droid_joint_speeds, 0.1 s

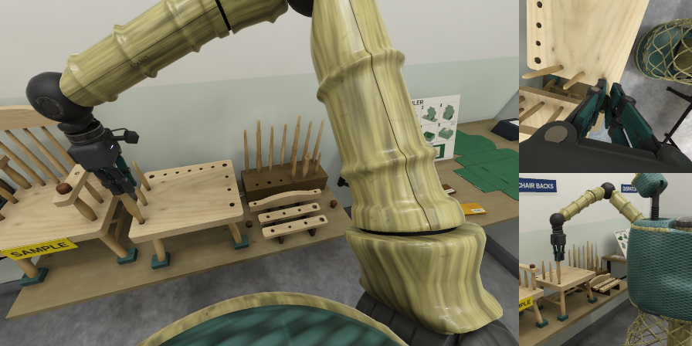R joints 132 10 63 105 128 67 -3, 599 150 402, 0 0 -100, -99 17 0, 10. Torso joints 546. Base. Head -24 43. Camera 126 -34 780, 67 -29 -68, -40 -92 0

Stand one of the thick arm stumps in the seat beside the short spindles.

[-0.02, -0.04, -0.09, 0.04, -0.02, -0.12, 0.01, 1.00, 0.000, 0.000, 0.000, 0.00, 0.00, 0.00]
